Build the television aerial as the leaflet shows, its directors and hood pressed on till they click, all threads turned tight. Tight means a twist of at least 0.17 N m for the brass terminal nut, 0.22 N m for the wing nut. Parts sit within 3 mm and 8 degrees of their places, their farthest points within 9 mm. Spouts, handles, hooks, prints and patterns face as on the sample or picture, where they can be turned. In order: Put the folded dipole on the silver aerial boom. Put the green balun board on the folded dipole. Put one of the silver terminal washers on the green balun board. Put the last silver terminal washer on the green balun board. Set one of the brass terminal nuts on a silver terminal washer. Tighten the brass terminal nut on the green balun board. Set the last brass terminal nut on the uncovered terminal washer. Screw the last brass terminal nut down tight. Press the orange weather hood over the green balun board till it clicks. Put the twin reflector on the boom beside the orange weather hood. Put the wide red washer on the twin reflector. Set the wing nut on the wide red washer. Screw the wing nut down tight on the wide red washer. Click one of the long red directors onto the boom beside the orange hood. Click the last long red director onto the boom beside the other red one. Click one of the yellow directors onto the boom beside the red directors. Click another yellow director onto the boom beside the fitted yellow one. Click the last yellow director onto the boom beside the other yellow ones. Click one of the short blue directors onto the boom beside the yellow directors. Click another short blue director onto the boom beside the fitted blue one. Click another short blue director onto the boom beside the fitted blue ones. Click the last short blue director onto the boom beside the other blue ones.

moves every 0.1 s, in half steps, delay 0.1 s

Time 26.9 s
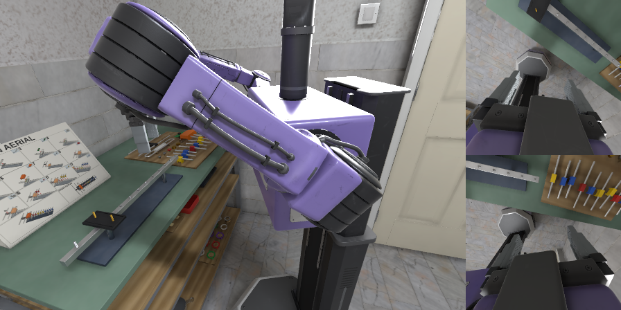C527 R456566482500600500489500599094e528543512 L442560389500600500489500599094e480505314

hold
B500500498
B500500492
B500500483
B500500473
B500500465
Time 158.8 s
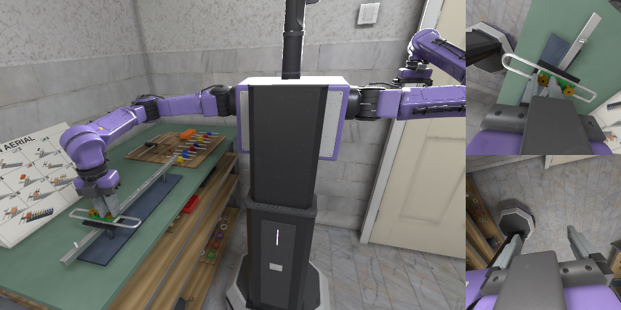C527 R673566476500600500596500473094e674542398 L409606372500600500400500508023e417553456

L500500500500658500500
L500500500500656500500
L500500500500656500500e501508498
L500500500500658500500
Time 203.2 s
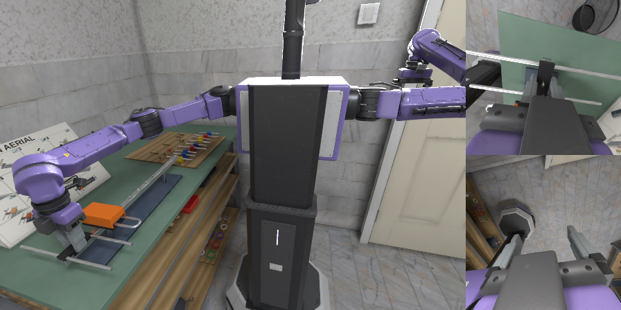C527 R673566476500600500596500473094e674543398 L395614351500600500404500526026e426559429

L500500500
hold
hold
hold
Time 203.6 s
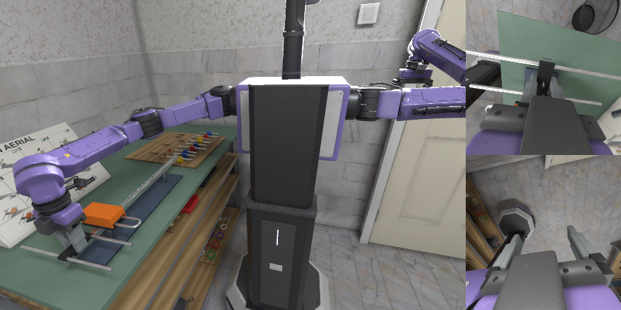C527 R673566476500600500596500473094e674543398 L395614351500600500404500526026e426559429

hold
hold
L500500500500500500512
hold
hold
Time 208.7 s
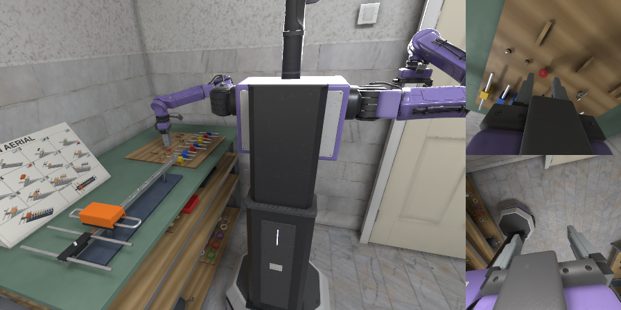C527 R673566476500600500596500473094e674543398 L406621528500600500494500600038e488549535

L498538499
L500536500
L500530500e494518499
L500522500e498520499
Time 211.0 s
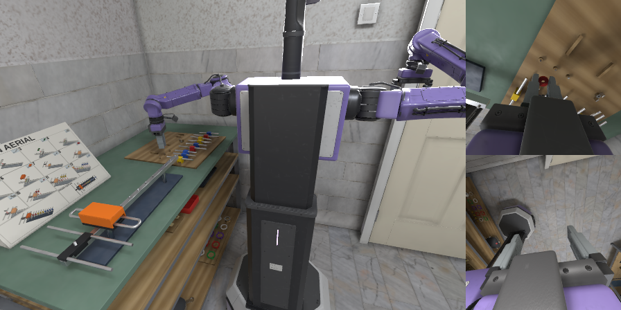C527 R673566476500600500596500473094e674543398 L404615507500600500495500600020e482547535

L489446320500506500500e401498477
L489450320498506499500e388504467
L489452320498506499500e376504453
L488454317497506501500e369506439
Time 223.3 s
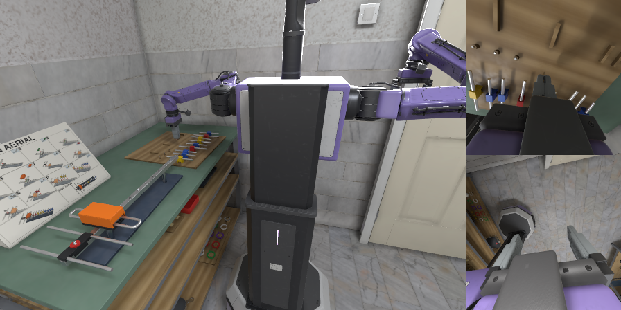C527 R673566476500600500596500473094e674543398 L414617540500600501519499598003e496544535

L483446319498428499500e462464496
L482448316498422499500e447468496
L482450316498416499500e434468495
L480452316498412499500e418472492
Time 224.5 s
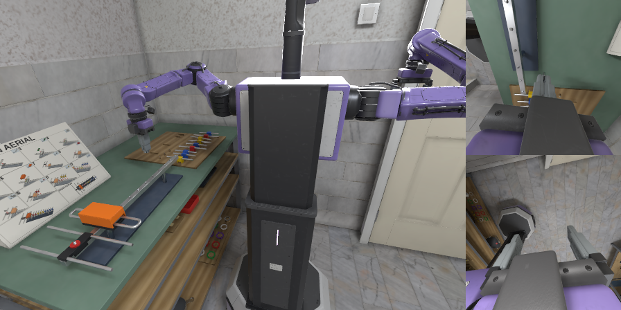C527 R673566476500600500596500473094e674543398 L405596456500600501407500537003e457531525

L481476309498398499500e363516381
L481480309497398501500e373524368
L479484308497400501500e382542357
L481488307498402499500e393570347
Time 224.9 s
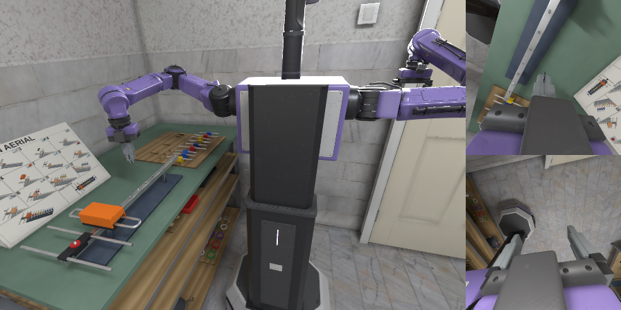C527 R673566476500600500596500473094e674543398 L402592428500600502401500484003e436532508

L481494307496406498500e406598333
L481500307496408498500e427608320
Re498500499 L480506307498414499500e451594311
L480512307497416501500
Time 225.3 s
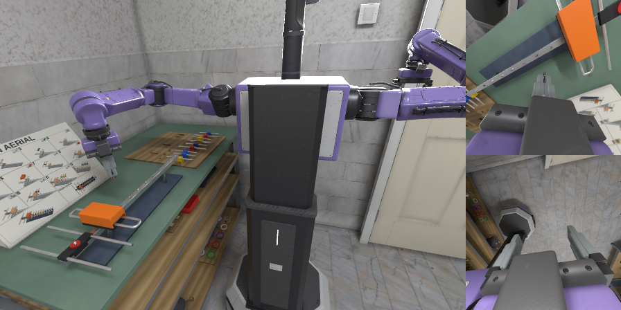C527 R673566476500600500596500473094e674543398 L399591399500600501422501438003e420545483

L481524307499422502500
L482532312498428504500
L484544331498438504500
L485550353498448504500
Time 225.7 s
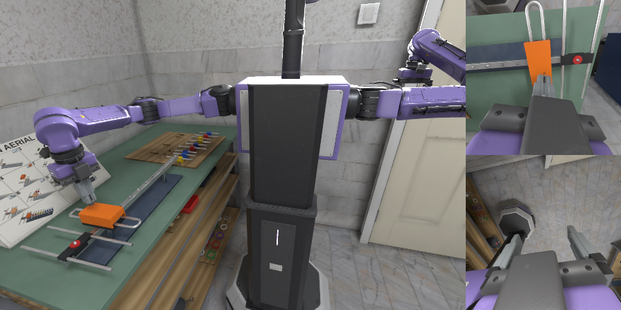C527 R673566476500600500596500473094e674543398 L397595370501600501453501412003e418554453

L486550389498460504500
L490542421498472504500
L492528455
hold
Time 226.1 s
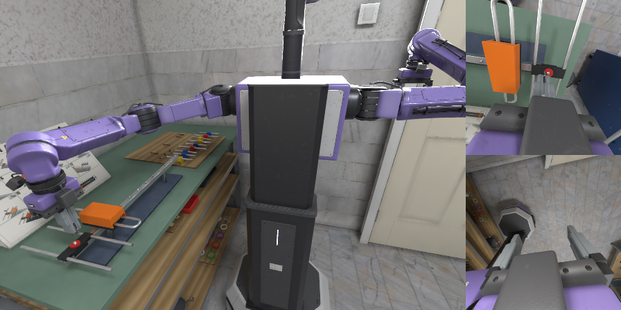C527 R673566475500600500596500473094e674543398 L395603353500600501472501404003e424555432

hold
L499502497
hold
hold
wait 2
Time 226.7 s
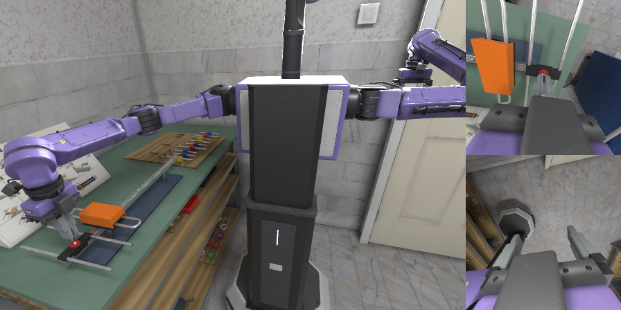C527 R673566476500600500596500473094e674543398 L395604351499600500474500403003e426556429

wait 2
L500502500499498497500
L500506500
L500512500
L500514500
L500516500
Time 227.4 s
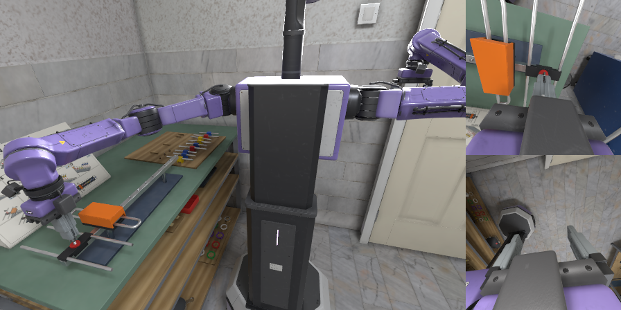C527 R673566476500600500596500473094e674543398 L395605351500600500475500403003e426556429

L500516500
L500516500
L500512500
L500508500
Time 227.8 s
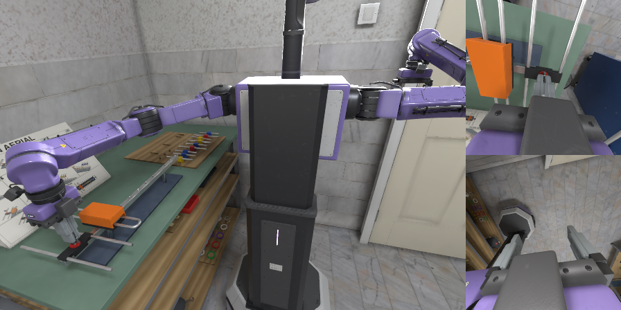C527 R673566476500600500596500473094e674543398 L395607351501600500475500403003e426557429

L500500500
hold
hold
hold
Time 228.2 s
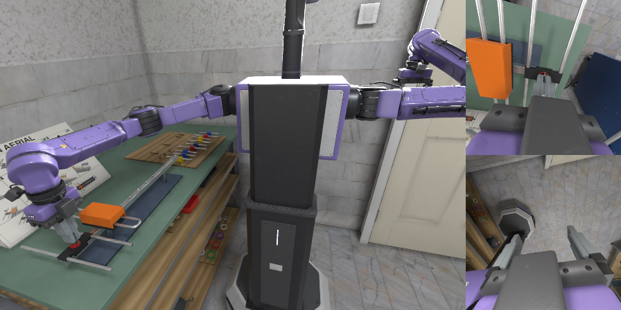C527 R673566476500600500596500473094e674543398 L395607351500600500475500403003e426557429

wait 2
L500500500500546500500
L500500500500592500500
L500500500500632500500
L500500500500646500500
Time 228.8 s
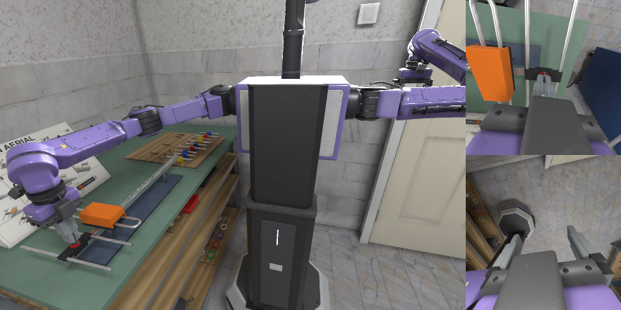C527 R673566476500600500596500473094e674543398 L395607351500600500459500409003e426557429

L500500500500652500500
L500500500500654500500
L500500500500654500500
L500500500500654500500
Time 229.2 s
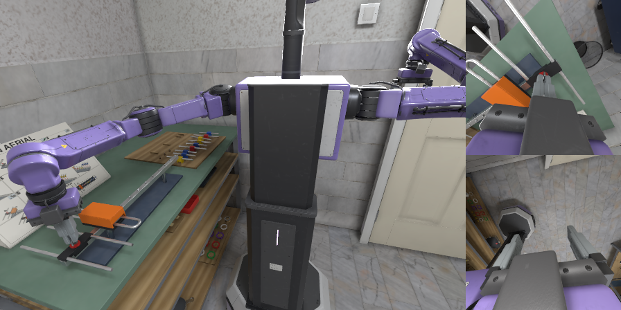C527 R673566476500600500596500473094e674543398 L395607351500600499406500465003e426557429

L500500500500654500500
L500500500500656500500
L500500500500656500500
L500500500500656500500
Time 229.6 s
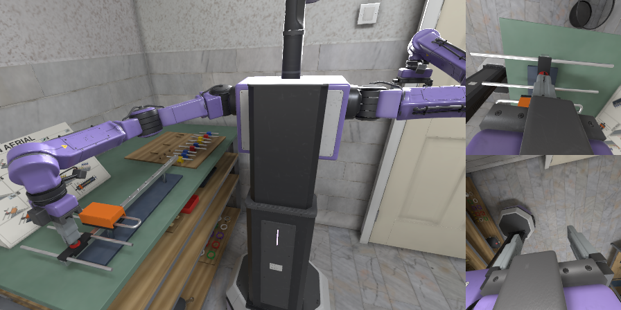C527 R673566476500600500596500473094e674543398 L395607351499600500410500544003e426557429

L500500500500654500500
L500500500500654500500e500492500
L500500500500654500500
L500500500500648500540
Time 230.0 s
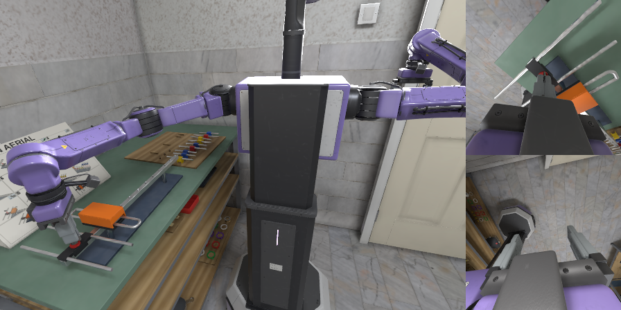C527 R673566476500600500596500473094e674543398 L395607351499600500472500596003e426557429

L500500500500610500500
L500500500500566500500
hold
hold
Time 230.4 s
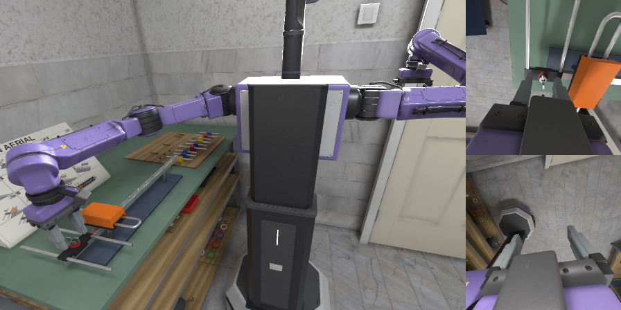C527 R673566476500600500596500473094e674543398 L395608351500600501536499593043e426556428

hold
hold
hold
L500500500500456500500
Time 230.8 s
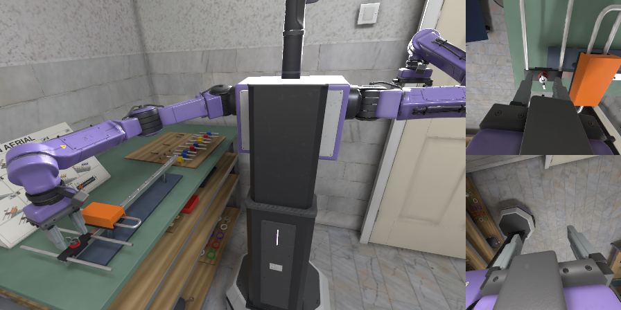C527 R673566476500600500596500473094e674543398 L395607351500600501540500592043e426556428

L500500500500412500500e499496502
L498500499500376500500
L500500500500360500500
L497500501500356500500e498492504
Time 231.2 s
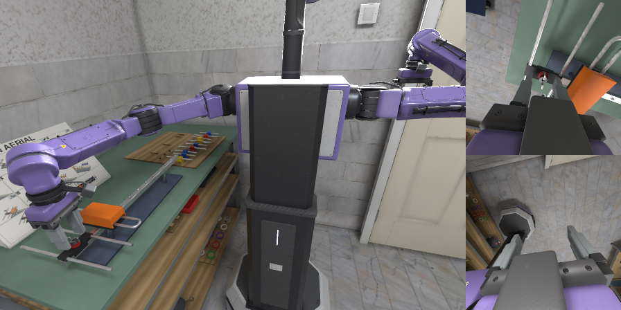C527 R673566476500600500596500473094e674543398 L395608351500600500498500600043e426555429

L499500502500352500500
L500498500500352500500
L500500500500352500500e498492499
L500500500500352500500
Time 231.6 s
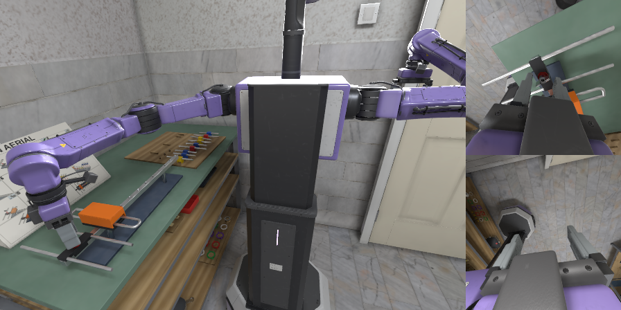C527 R673566476500600500596500473094e674543398 L394608351499600500428500569043e425554429

L500500500500354500500
L500500500500352500500e499492497
L500500500500352500500
L500500500500352500500
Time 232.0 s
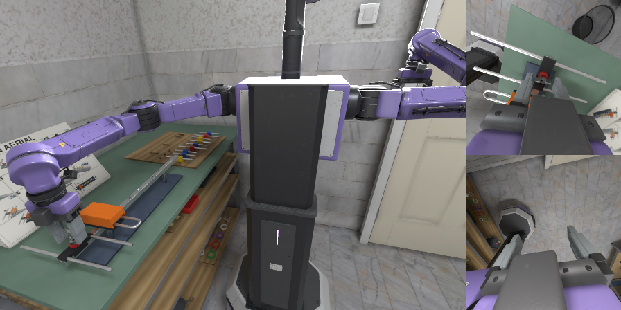C527 R673566476500600500596500473094e674543398 L394608351500600500400500498043e425552429

L500500500500352500500e501492498
L500498500500354500500
L500498500500360500500
L500500500500396500500
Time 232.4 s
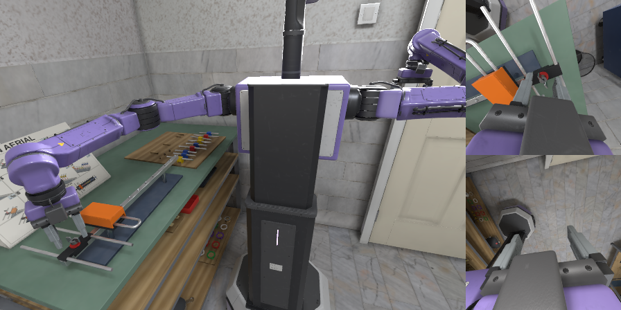C527 R673566476500600500596500473094e674543398 L395607351500600500430500428043e425551429

hold
L500500500500474500500
L500500500500492500460
L500500500500498500460
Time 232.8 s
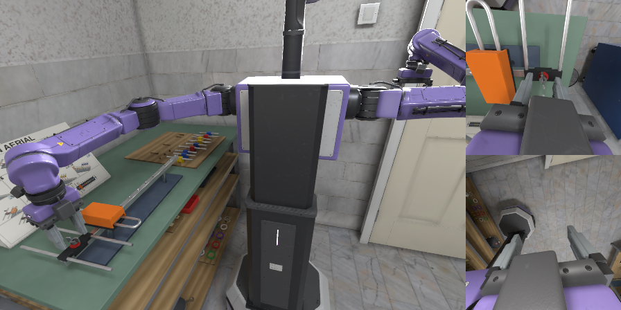C527 R673566476500600500596500473094e674543398 L395608351500600500460500408043e425550429

L500500500500500500460
hold
L500500500500508500500
Re500498500 L500500500500544500500e499510502
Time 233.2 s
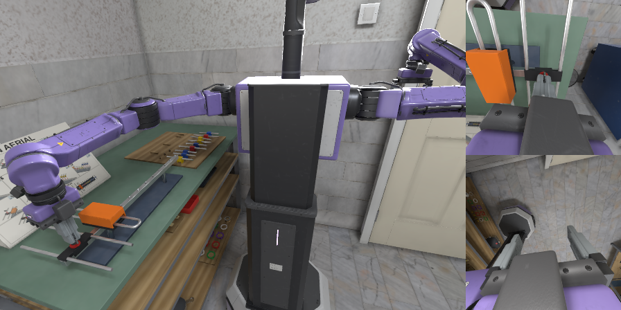C527 R673566476500600500596500473094e674543398 L395608351500600500460500408003e425550429

L500500500500586500500
L498500499500620500500
L498500499500638500500e501510503
L498500499500644500500
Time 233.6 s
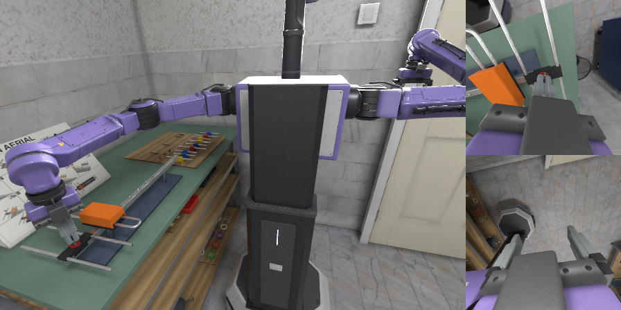C527 R673566476500600500596500473094e674543398 L395608351500600500426500433003e425551429

L498500499500648500500
L498500499500648500500e501510498
L498500499500648500500
L498500499500648500500
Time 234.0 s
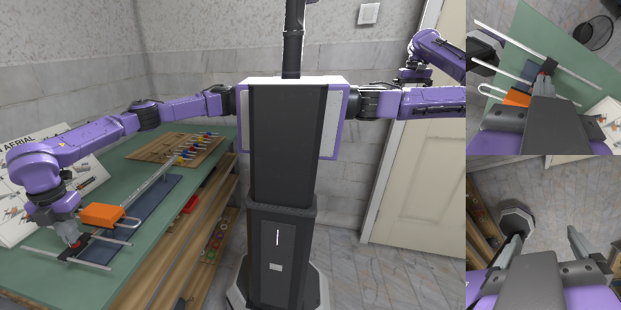C527 R673566476500600500596500473094e674543398 L395608351500600500400500504003e425552429

L498500499500648500500e502516496
L498500499500648500500
L498500499500648500500
L498500499500648500500
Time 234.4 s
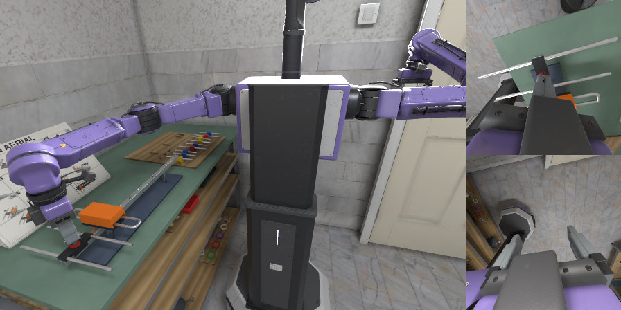C527 R673566476500600500596500473094e674543398 L395608351500600500432500574003e425554429

L498500499500648500500e502512495
L498500499500648500500
L498500499500640500540
L498500499500604500500
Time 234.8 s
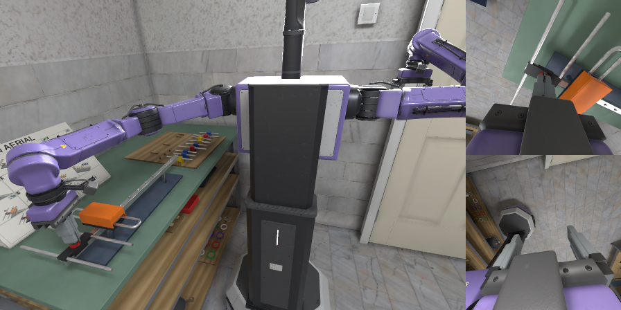C527 R673566476500600500596500473094e674543398 L395608351500600500504500600003e426555429

L498500499500562500500
hold
L502500501
hold
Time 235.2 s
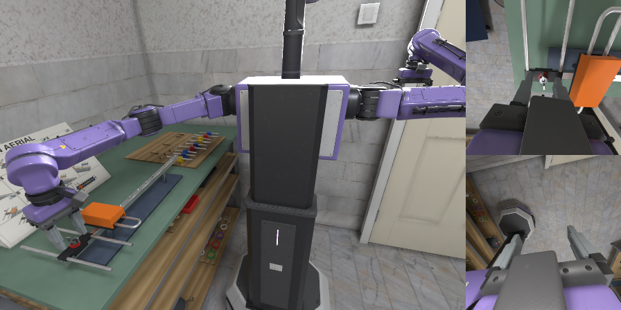C527 R673566476500600500596500473094e674543398 L394608351500600500539500592043e426556428

hold
hold
L500500500500456500500
L500500500500412500500e499498502
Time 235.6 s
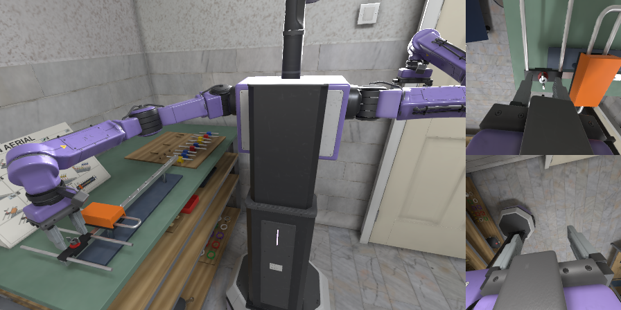C527 R673566476500600500596500473094e674543398 L395608351500600500539500592043e426556428

L500498500500374500500
L500500500500360500500
L500500500500356500500e498492499
L500500500500354500500
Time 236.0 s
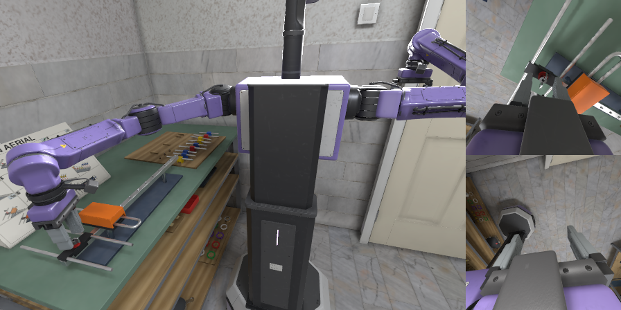C527 R673566476500600500596500473094e674543398 L395608351500600500479500598043e426555429

L500498500500352500500
L499498502500352500500e498492504
L500500500500352500500
L500500500500352500500
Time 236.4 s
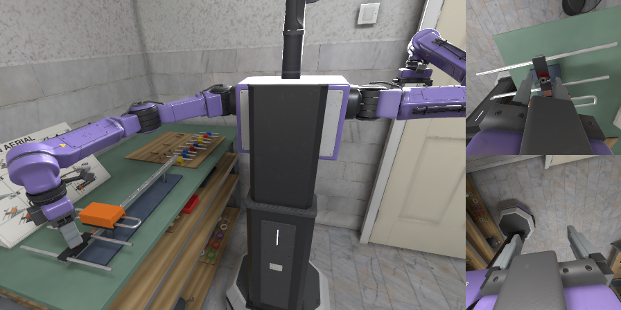C527 R673566476500600500596500473094e674543398 L395607351500600500416500554043e425553429

L500500500500352500500e500492500
L500500500500352500500
L500500500500354500500
L500500500500354500500e501492498
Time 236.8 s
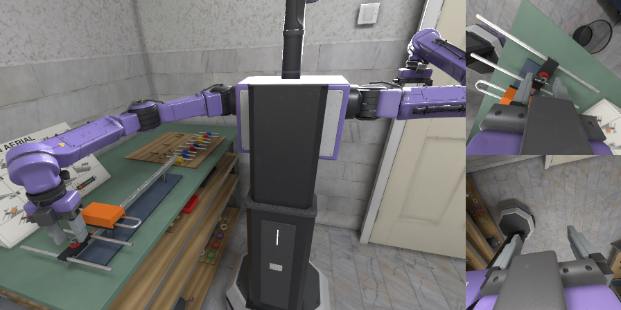C527 R673566476500600500596500473094e674543398 L395608351500600500402500479043e425552429

L500500500500352500500
L500498500500360500500
L500500500500396500500
L500500500500438500500
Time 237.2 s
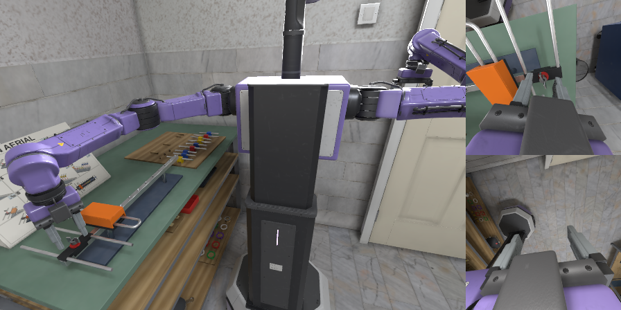C527 R673566476500600500596500473094e674543398 L395608351500600500444500417043e425550429

hold
L500500500500492500460
L500500500500498500460
L500500500500500500469
